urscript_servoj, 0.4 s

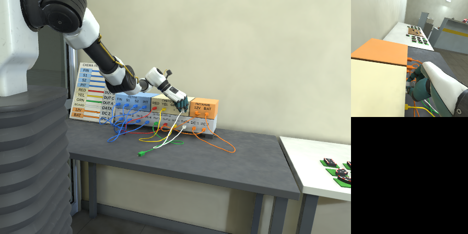R joints 46 21 40 -33 -84 123, 535 -581 147, 29 -30 -91, -60 -80 7, 0, tips 8 39 122, 15 62 126, 7 45 62, -10 43 56, -22 42 51. Torso joints 417. Base. Camera -703 -421 395, 97 -10 -23, -9 -99 6
servoj([0.7970, 0.3602, 0.6898, -0.5743, -1.4630, 2.1423])
rq_move(255)
set_thumb([0.008, 0.039, 0.122])
set_index([0.015, 0.062, 0.126])
set_middle([0.007, 0.045, 0.062])
set_ring([-0.010, 0.043, 0.056])
set_little([-0.022, 0.042, 0.051])
set_torso([0.417])
set_base([0.000, 0.000, 0.0000])

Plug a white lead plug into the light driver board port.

servoj([0.7813, 0.3636, 0.7193, -0.5664, -1.4665, 2.1347])
rq_move(236)
set_thumb([0.008, 0.033, 0.122])
set_index([0.015, 0.068, 0.125])
set_middle([0.006, 0.045, 0.062])
set_ring([-0.010, 0.043, 0.055])
set_base([0.000, 0.000, 0.0007])
